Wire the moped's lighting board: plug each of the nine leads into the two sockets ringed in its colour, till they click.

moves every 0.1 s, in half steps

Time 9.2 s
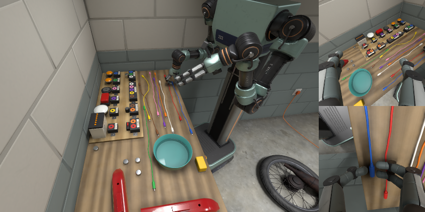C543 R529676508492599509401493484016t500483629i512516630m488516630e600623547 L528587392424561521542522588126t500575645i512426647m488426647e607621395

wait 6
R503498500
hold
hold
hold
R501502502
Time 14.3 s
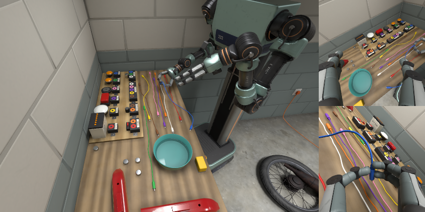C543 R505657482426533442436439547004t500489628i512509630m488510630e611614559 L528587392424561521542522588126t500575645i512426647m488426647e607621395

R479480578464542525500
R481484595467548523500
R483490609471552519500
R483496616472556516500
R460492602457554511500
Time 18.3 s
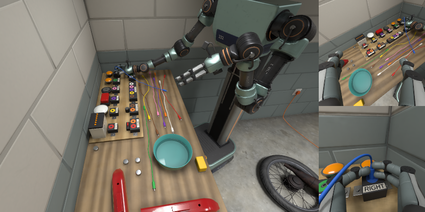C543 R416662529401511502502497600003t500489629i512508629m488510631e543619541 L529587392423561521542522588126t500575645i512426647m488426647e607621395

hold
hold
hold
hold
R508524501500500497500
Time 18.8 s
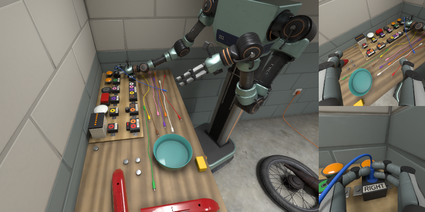C543 R416662529401512502502497600003t500489629i512508629m488510631e543619541 L529587392423561521542522588126t500575645i512426647m488426647e607621395

R506514500502500499500
R503506500500500500500
R500498500500500503500
R500496500
R500494500i500483490
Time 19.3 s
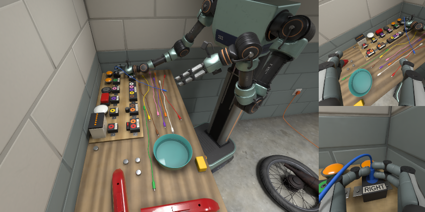C543 R416662529401510502502497600003t500489629i512508629m488510631e544620541 L528587393424561521542522588126t500575645i512426647m488426647e607621395

Rt500515489i500489493m500486491
Rt500504497i500500499m500497497
Rt500495501i500507501m500505500
Rt500494501i500508501m500506500
Rt500493501i500508501m500506500
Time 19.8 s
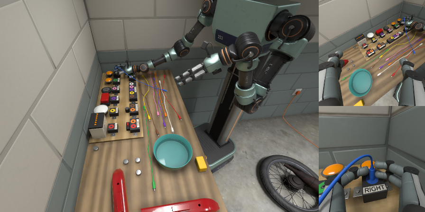C543 R415662529401510502502497600012t500485629i512514630m488515630e544620541 L528587393424561521542522588126t500575645i512426647m488426647e607621395

Ri500504501
Rt500499500m500501500
R506496500
R514494498500498500500i500499500m500499500
R526492499500496503500
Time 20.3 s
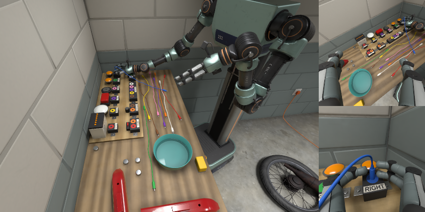C543 R417661529401510501501497600017t500483629i512516631m488517630e545620542 L528587393424561521542522588126t500575645i512426647m488426647e607621395

R551484498501494507500
R580476498502492512500
R613474491502498514500
R637478486503508516500
R650488482502512509500
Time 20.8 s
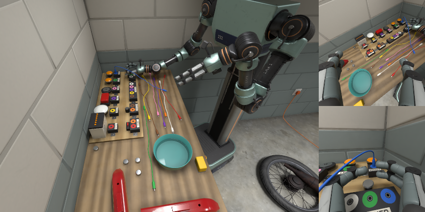C543 R442657527400501502502495600016t500483629i512516631m488516630e565623553 L528587393424561521542522588126t500575645i512426647m488426647e607621395

R653496480501510502500
R646504481499506496500
R635508483498502488500
R612510486497498487500
R589512490498496488500
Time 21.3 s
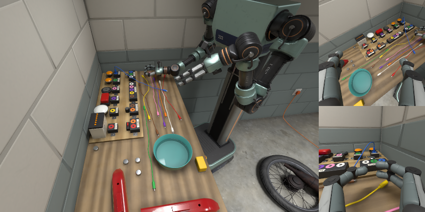C543 R476658523400509504504496600016t500483629i512516631m488516630e594621557 L528587393424561521542522588126t500575645i512426647m488426647e607621395

R556510495499494493500
R536508496499496496500
hold
R506500500
hold
hold
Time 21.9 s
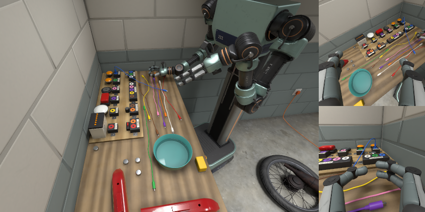C543 R482660522401511502502497600016t500483629i512516631m488516630e601618558 L528587393424561521542522588126t500575645i512426647m488426647e607621395

B501503500
B505513500
B510528500
B514542499
R504494486 B518552499
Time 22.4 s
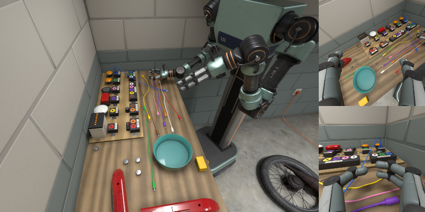C543 R484660510401512502502497600016t500483629i512516631m488516630e603618547 L530587381424561521542522588126t500575645i512426647m488426647e609621384

B520557499
B520558500
B519554499
B516545499
B512533499
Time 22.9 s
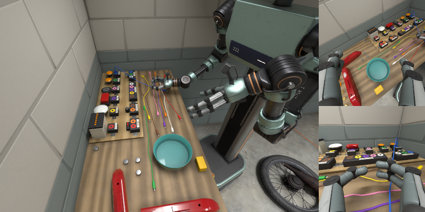C543 R490660480401511503503496600016t500483629i512516631m488516630e608618518 L535587350424561522542521588126t500575645i512426647m488426647e614621355

B506519500
hold
hold
hold
hold
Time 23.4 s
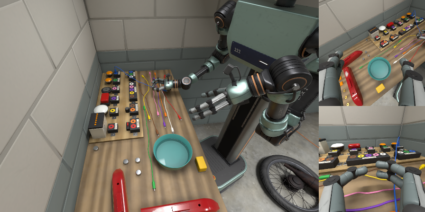C543 R490660479401512503502497600016t500483629i512516631m488516630e609618513 L536586350424561521542522588126t500575645i512426647m488426647e615621351

hold
hold
hold
hold
hold
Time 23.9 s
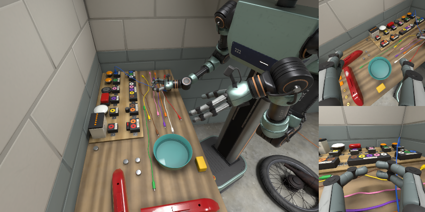C543 R490660478401511503502497600016t500483629i512516631m488516630e609618513 L536587348424561521542522588126t500575645i512426647m488426647e615621350

hold
R511488504497498500500
R521478509492496499500
R538480520475486495500
R549490530459476485500
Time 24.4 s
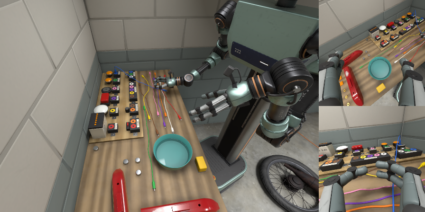C543 R495657480401514495496509600016t500483629i512516631m488516630e611614520 L536587348424561521542522588126t500575645i512426647m488426647e615621350

R547498531452466475500
R534500524457462468500
R518502519463462466500
R509500513466464466500
R503502495474466467500
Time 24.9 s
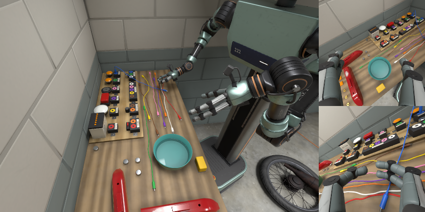C543 R502658485416532456474546585016t500483629i512516631m488516630e592585550 L536587349424561521542522588126t500575645i512426647m488426647e615621350

R504506471481464466500
R501510455486466465500
R502512459493470467500
R502514475501478470500
R503516485508486472500
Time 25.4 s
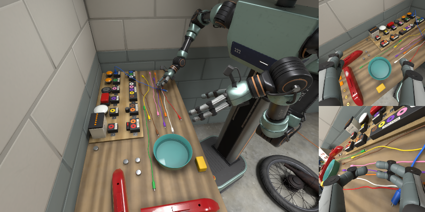C543 R503662476442550435469560574016t500483629i512516631m488516630e571573553 L536587349424561521542522588126t500575645i512426647m488426647e615621350

R504516486509488474500
R504516483509486474500
R502516487516490473500
R502516487525494471500
R505510490529496470500
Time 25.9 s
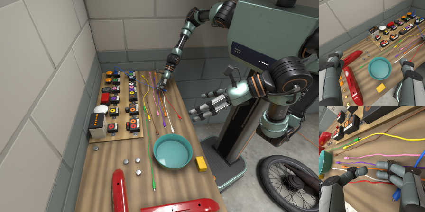C543 R503668472462571440478555580016t500483629i512516631m488516630e562571552 L536587349424561521542522588126t500575645i512426647m488426647e615621350

R503506500534498472500
R500498513537502476500
R497492521538506480500
R497482531543510482500
R501474536547514481500
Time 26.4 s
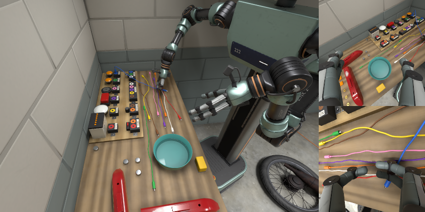C543 R503667478477593471491528596016t500483629i512516631m488516630e555568549 L536587349424561521542522588126t500575645i512426647m488426647e615621350

R510466539548518483500
R517462535544524484500
R521468534538530483500
R529496525524542479500
R533522517512548474500
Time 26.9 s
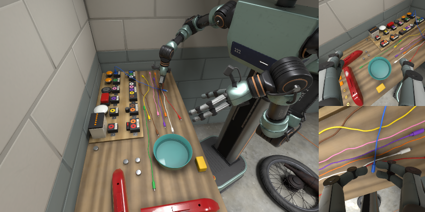C543 R507662487491600504520498598016t500483629i512516631m488516630e559582546 L536587349424561521542522588126t500575645i512426647m488426647e615621350

R528538511504544471500
R519538507501534473500
R512534505499520483500
R507522502
R504510502
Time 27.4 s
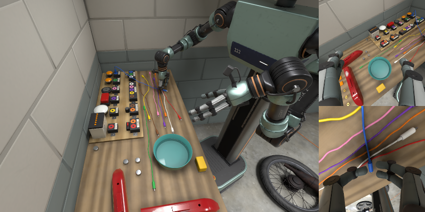C543 R511671488508600504539493592016t500483629i512516631m488516630e565598538 L536587349424561521542522588126t500575645i512426647m488426647e615621350

R503500500
hold
R502498499
R502502499
R503512497500496500500
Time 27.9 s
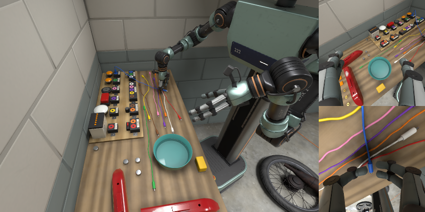C543 R511671488508600504539493592016t500483629i512516631m488516630e565599538 L536587349424561521542522588126t500575645i512426647m488426647e615621350

R503520497500492500500
R503526497500492500500
R504526499
R504520499
R503514500
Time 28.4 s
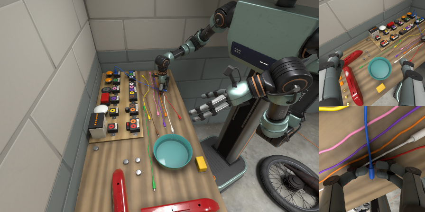C543 R511677487508600505535493593016t500483629i512516631m488516630e569605533 L536587349424561521542522588126t500575645i512426647m488426647e615621350

hold
hold
R501504502500500500500t500503501i500495500m500495500
hold
Rt500503501i500499500
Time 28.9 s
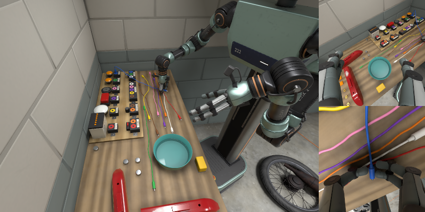C543 R511677487507600505535493594013t500484629i512516631m488513630e569606533 L536587348424561521542522588126t500575645i512426647m488426647e615621350

Rt500498500m500495500
Rt500498500i500500499m500495500
hold
Rt500501501i500499500m500500499
Rt500506498i500494498m500497497
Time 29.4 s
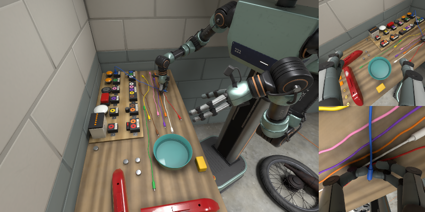C543 R511678487507600505535493594011t500484628i512516630m488509630e569606533 L536587348424561521542522588126t500575645i512426647m488426647e615621350

Rt500511495i500490496m500493495
Rt500513494i500488495m500491495
Rt500512494m500490495
Rt500512494i500493497m500489494
hold
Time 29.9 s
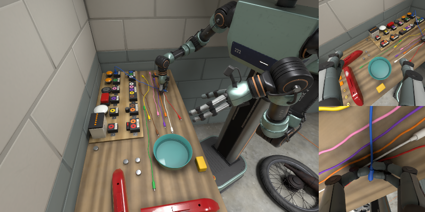C543 R511678487507600504535493594005t500487628i512509628m488509629e569606533 L536587348424561521542522588126t500575645i512426647m488426647e615621350

Rm500488495
Rt500512493
hold
hold
hold
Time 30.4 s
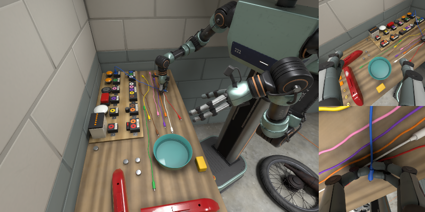C543 R511678487507600504535493594004t500487628i512509628m488508630e569606533 L536587348424561521542522588126t500575645i512426647m488426647e615621350

hold
hold
hold
hold
hold
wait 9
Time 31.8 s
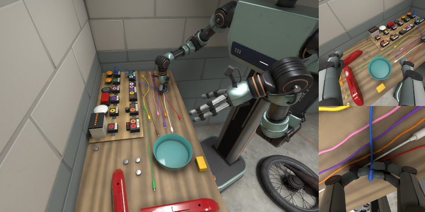C543 R511678487507600504535493594004t500487628i512509628m488508630e569606533 L536587348424561521542522588126t500575645i512426647m488426647e615621350

hold
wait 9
R500488503503500500500
R495470507504500499500
R480448517509502498500t500513492i500493497m500488493
R462434535515506496500
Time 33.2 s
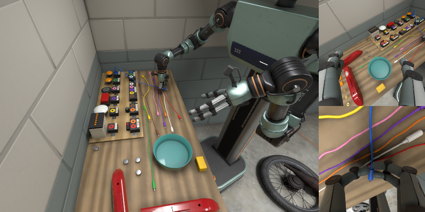C543 R509673489508599507535490593004t500487629i512509628m488508630e566603534 L536587349424561521542522588126t500575645i512426647m488426647e615621350

R439430557522514492500
R419432577524520488500
R408442589518518493500
R406454590507508502500
R423468579496488517500
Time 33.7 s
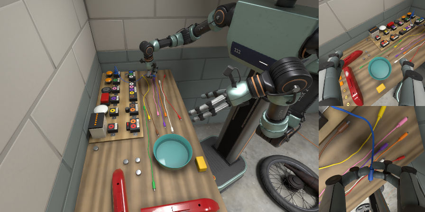C543 R489657508515597520545475586004t500487629i512509629m488509630e550594534 L535587348424561521542522588126t500575645i512426647m488426647e615621350

R435474568488468529500
R434478561487452532500
R422484556490448532500
R428512532487456537500
R443542501478466542500
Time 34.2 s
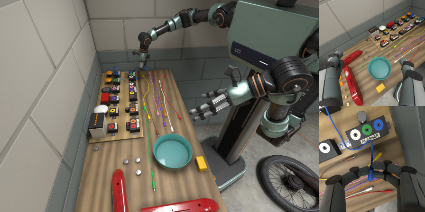C543 R469654523483598510515493599004t500487629i512509629m488509630e548569545 L536587349424561521542522588126t500575645i512426647m488426647e615621350

R460552484471476543500
R474542482471484540500
R487528488476488539500
R494518490477490535500
R495510494480492532500
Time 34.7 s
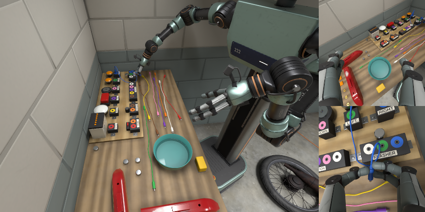C543 R461664519452586484498517599004t500487629i512509629m488509630e551567548 L536587349424561521542522588126t500575645i512426647m488426647e615621350

R496502498483496533500
R500494503484498534500
R504488507484498534500
R507480515486496539500
R511470522487498543500
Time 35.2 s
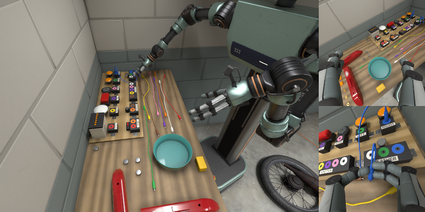C543 R460663521429565471488528595004t500487629i512509629m488509630e554567549 L536587349424561521542522588126t500575645i512426647m488426647e615621350

R513458534492500546500
R518446545494500552500
R503452547507502552500
R480472538523504543500
R460492526534506537500
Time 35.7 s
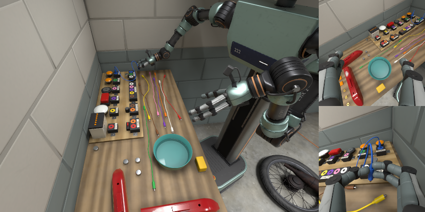C543 R459653531409532473478517596004t500487629i512509629m488509630e561571551 L536587349424561521542522588126t500575645i512426647m488426647e615621350

R452502520535512536500
R449508514530518532500
R454510508521518524500
R464510501512514514500
R476506499505510506500
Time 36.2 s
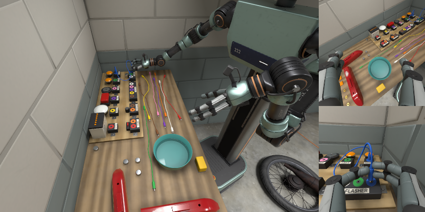C543 R447655535401514490489491599004t500487629i512509629m488509630e567597540 L535587349424561521542522588126t500575645i512426647m488426647e615621350

R486502499
hold
R500498500500502500500
hold
hold
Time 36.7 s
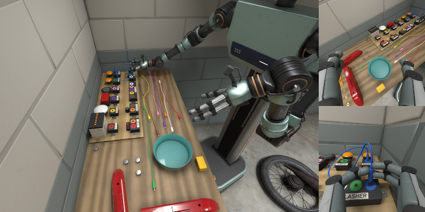C543 R445655535401514493492490599004t500487629i512509629m488509630e566599538 L536587349424561521542522588126t500575645i512426647m488426647e615621350

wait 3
R504494499
hold
hold
R503496500
hold
hold
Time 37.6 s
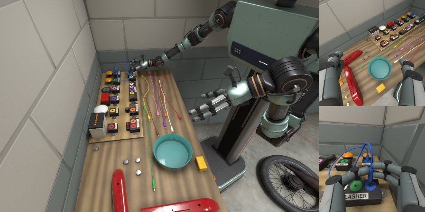C543 R445655535401514493492490599004t500487629i512509629m488509630e566599538 L536587349424561521542522588126t500575645i512426647m488426647e615621350

hold
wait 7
R503502500498500510500
R504508499495500515500t500519487i500488493m500482490
R504514499495500515500t500521485i500486492m500480488
R504512499t500521484i500485491
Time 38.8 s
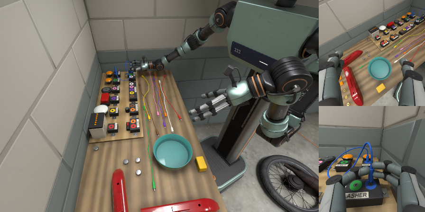C543 R445657535400505493493492599003t500488629i512508629m488509631e566604534 L536587349424561521542522588126t500575645i512426647m488426647e615621350

R504514499498500504500t500522483
R504512499m500479486
R502512499i500484490
R503514500
R507520502500500497500
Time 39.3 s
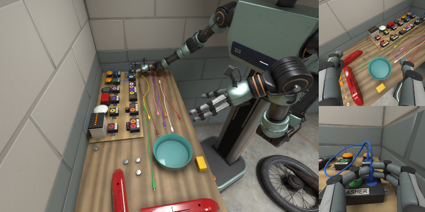C543 R445660535400503493493492599003t500488630i512508630m488509631e564607529 L536587349424561521542522588126t500575645i512426647m488426647e615621350

R510526505500502494500
R511530507501502492500
R512534508501502492500
R512528508
hold
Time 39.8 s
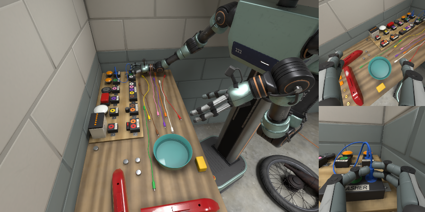C543 R445662535400505493492492599003t500488630i512508630m488509632e563608528 L536587348424561521542522588126t500575645i512426647m488426647e615621350

Rt500523482m500477485
hold
R511526507
R507518505499502496500
R503510503499500498500
R501502502500500500500
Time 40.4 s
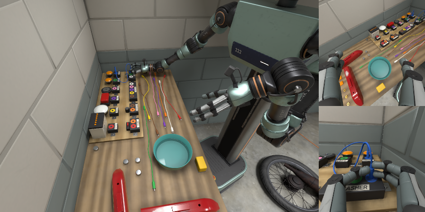C543 R445662535400505493492493599003t500489631i512508630m488509632e563608528 L536587348424561521542522588126t500575645i512426647m488426647e615621350

R500496500501500502500
R500494500
R500492500i500483488m500478485
Rt500517487i500488492m500484489
R500492500t500505495i500499497m500497495
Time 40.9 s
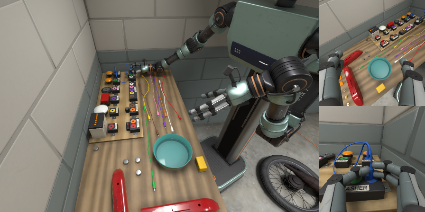C543 R445662535400505493493492599003t500488630i512508630m488509632e564608529 L536587349424561521542522588126t500575645i512426647m488426647e615621350

Rt500495499i500507500m500506498
Rt500494500i500508501m500507499
Rt500494500i500509502m500507500
Ri500504501
Rt500499500m500501500
